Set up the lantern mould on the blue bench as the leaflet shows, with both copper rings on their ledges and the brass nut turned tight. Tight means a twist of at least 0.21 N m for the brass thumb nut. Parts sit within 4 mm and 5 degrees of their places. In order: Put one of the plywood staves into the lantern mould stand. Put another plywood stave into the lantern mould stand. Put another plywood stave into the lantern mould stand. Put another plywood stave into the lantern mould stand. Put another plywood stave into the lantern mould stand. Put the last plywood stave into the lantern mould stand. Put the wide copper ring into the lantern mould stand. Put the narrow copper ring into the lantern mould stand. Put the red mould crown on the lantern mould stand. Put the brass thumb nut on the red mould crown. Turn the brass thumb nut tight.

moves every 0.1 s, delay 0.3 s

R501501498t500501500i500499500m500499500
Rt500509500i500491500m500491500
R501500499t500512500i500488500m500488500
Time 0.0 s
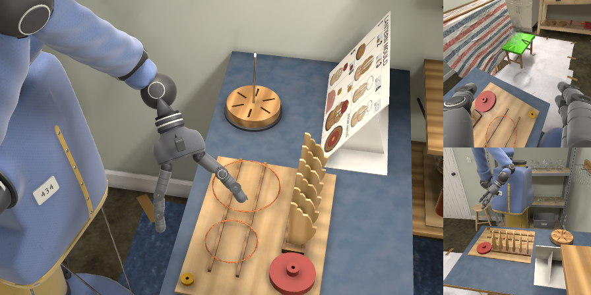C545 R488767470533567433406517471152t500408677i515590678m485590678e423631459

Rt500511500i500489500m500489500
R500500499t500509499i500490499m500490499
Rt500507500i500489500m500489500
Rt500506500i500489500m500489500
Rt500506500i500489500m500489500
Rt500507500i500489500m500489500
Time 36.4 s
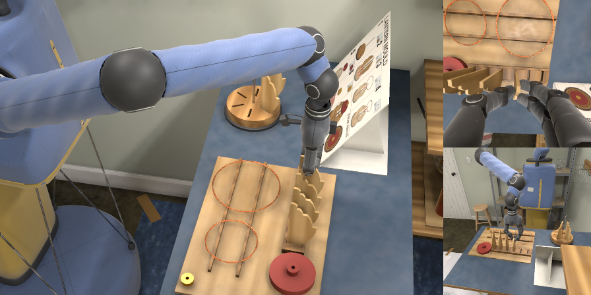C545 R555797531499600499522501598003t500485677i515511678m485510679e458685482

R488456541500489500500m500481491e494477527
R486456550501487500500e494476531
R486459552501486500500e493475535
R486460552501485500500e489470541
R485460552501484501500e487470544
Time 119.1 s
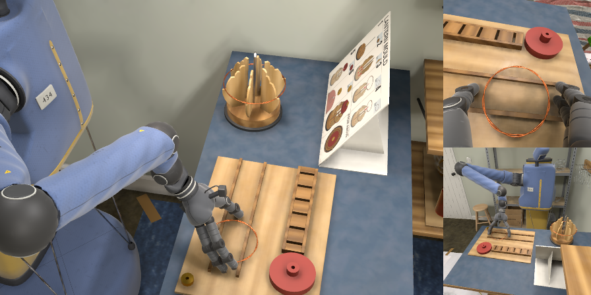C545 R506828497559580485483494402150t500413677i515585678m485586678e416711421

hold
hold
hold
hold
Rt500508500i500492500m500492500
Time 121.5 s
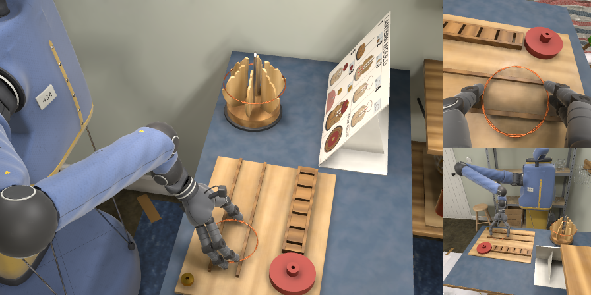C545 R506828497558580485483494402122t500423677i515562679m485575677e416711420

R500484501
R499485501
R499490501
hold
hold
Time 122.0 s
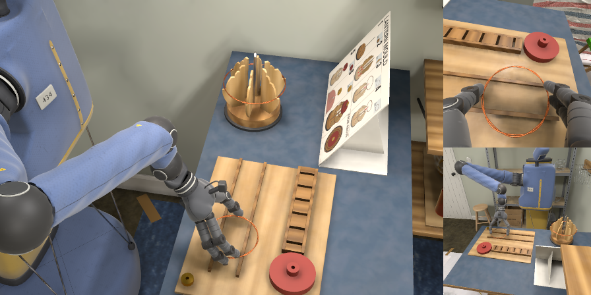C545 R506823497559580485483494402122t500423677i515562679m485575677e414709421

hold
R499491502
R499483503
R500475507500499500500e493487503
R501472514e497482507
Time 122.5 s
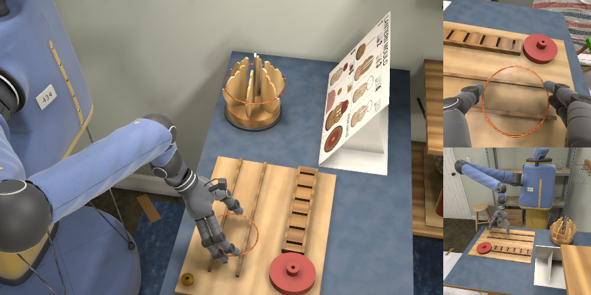C545 R506821497558580485483494402122t500423677i515562679m485575677e413708421

R502468524500498500500e504478513
R503468533499497501500e512476519
R505468539499496500500e515474523
R505471543500496500500e517476526
R505472545500496500500t500508501m500486502e518477527
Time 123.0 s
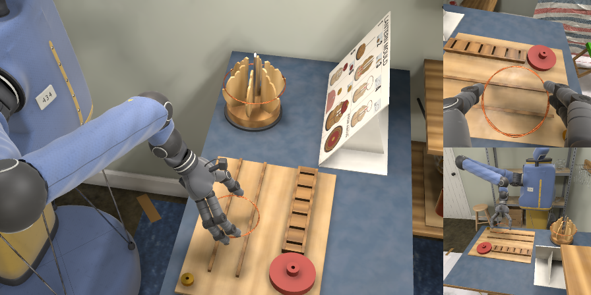C545 R507808504559580486485494401122t500424677i515562679m485575677e413699424

R505476546500496500500e519479528
R506477547500495500500e518480529
R506478547500495500500e517482529
R505478547500495500500e516483529
R505479547500495500500e516485529
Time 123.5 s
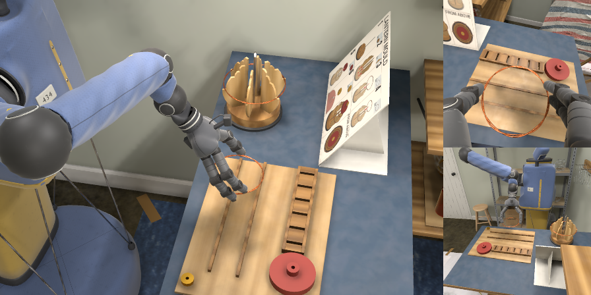C545 R510794526560580490492493401122t500423677i515562679m485575677e423685440

R505478548501495500500e514485529
R506479548501495500500e514487529
R505479547500495500500e513488529
R505480547500495500500e513489529
R505480548500495500500e512490529
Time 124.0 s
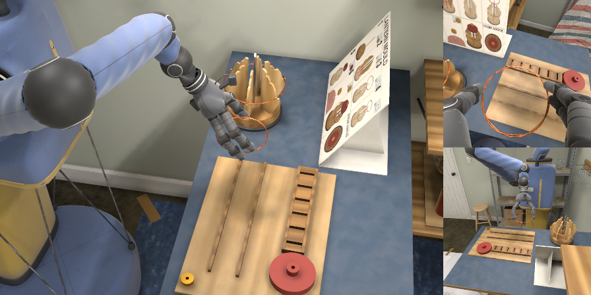C545 R513783551560580495501493400122t500423677i515562679m485575677e432674458

R506480549500495499500e512490530
R506482548500495500500e512492530
R506483549501495500500e512492531
R505485549501495500500e512494531
R505486550500495499500e512495533
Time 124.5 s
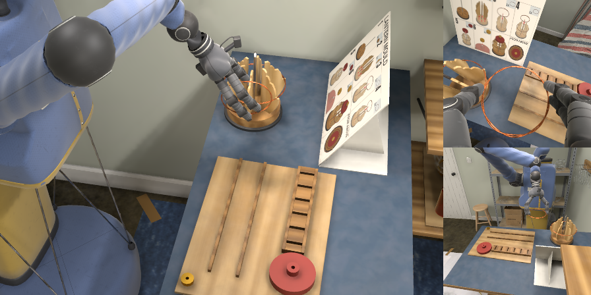C545 R516774576560580500510493401122t500423677i515562679m485575677e439666476

R506489551500495499500e513497535
R506492551501496499500e514499536
R506499550501496500500e516502536
R505506547500496500500
R504516541500496500500
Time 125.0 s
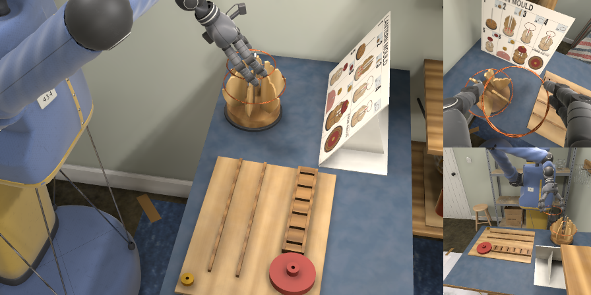C545 R519767602560580505518493402122t500423677i515562679m485575677e445662496

R503524531500497499500
R502531519501498499500
R500534510501498499500
R499528504
R499517501
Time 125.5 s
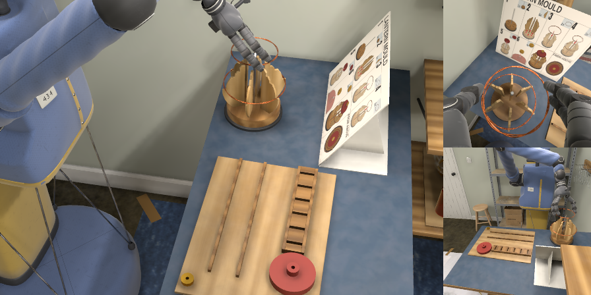C545 R522775622559580508523493403122t500423677i515562679m485575677e454664514

R498507501
R499502501
hold
hold
hold
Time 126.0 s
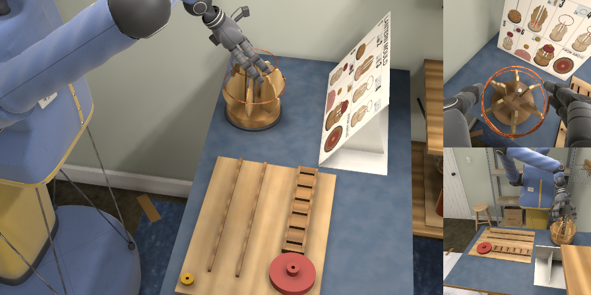C545 R522785623560580510525494403122t500423677i515562679m485575677e460671517

R499501501500500498500
R498504500501500495500e500500502
R497505500501500493500
R497505500501500492500
R497506501502500492500
R498507501502500491500
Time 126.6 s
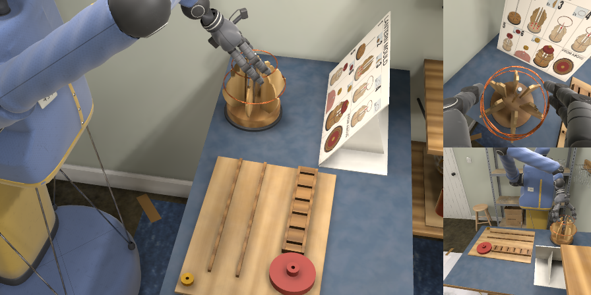C545 R522787623563577511524493403122t500423677i515562679m485575677e460671518

R498506501501500491500
R498506501501500492500
R498505501501500494500
R499505501501500496500
R499505501
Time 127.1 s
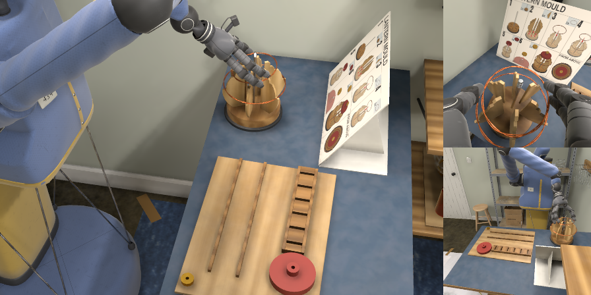C545 R522790623574566513523493403122t500423677i515562679m485575677e460671522

R499505501
R499504501
R499503501
hold
R499500501
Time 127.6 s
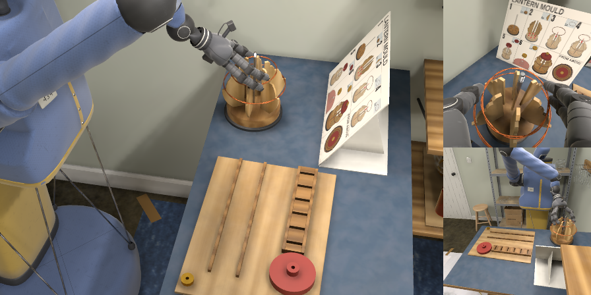C545 R521793623577563514523493403122t500423677i515562679m485575677e462673525

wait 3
Rt500504501m500493502
Rt500499500m500500501
Rt500498500i500502500m500501500
Rt500497500i500503500m500502500
Rt500496500i500505500m500504500
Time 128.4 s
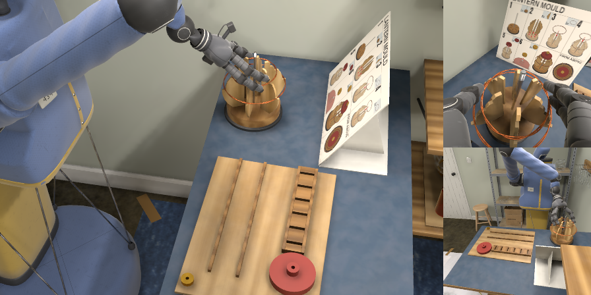C545 R521794623577563514523493403123t500423677i515562679m485575677e462673525

Rt500494500i500513500m500507500
Rt500494500i500518499m500508500
Rm500503500
Rt500499500i500509499
hold
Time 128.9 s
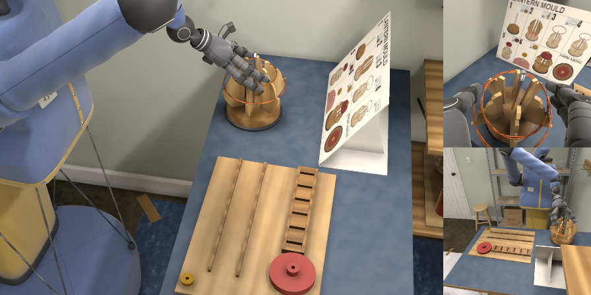C545 R521794623577563514523493403133t500418677i515568679m485580678e462673525

Rt500501500
hold
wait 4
R500497501
R499493501
R499487501
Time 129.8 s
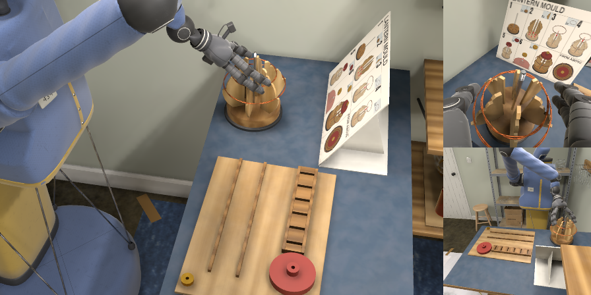C545 R521794623577563514523493403146t500415677i515583678m485583678e462673525

R499479501
R499471500500500501500e487486487
R499464499501501502500
R501461491502502503500
R503465479504502505500
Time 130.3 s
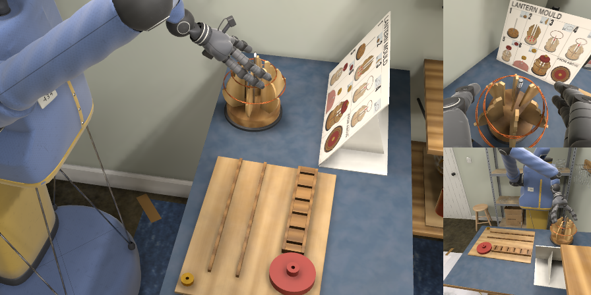C545 R522787623577563514523493403146t500415677i515583678m485583678e460671523

R506472463506503508500
R507481448508505509500e484510426
R508490441509506509500e482516424
R507497438508507509500e482521426
R507503439507508507500e483523433
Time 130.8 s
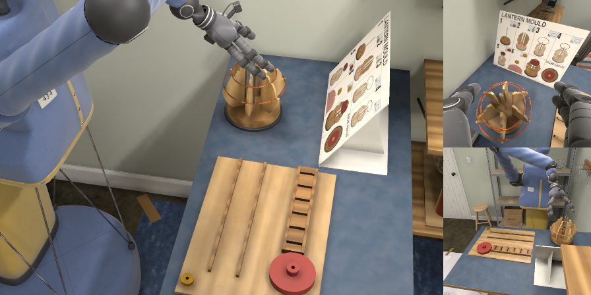C545 R523771611571569515519501402146t500415677i515583678m485583678e452665505

R507506439506509504500e482522441
R508509439505510502500e481521448
R507510440504511500500e481520454
R507511440504513499500e481519459
R507512440503513499500e481518464
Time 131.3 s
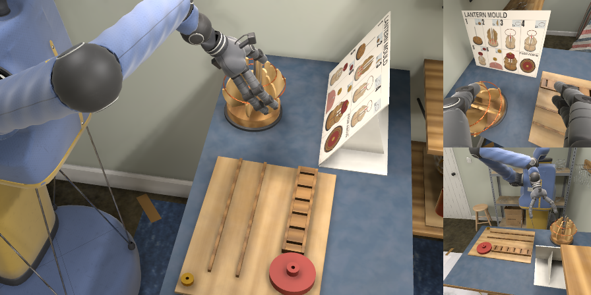C545 R527772578565574515504517402146t500415677i515583678m485583678e442674469

R507513440502513499500
R507513441502513499500
R507513440502514501500e482518470
R508512440502513503500e481516473
R508512441503513506500e482516475
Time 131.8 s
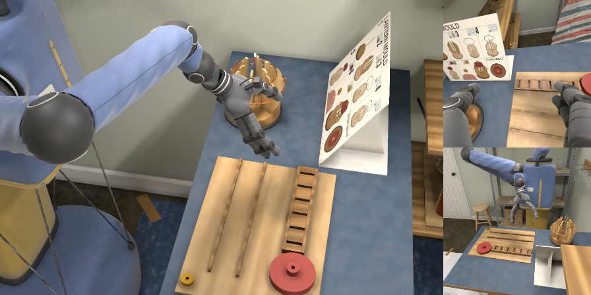C545 R532778545568573506483524404146t500415677i515583678m485583678e431684448

R508514441504513511500e485517478
R509515440505512516500e491515485
R510516442505511521500
R509519442506511524500
R510522443506511526500
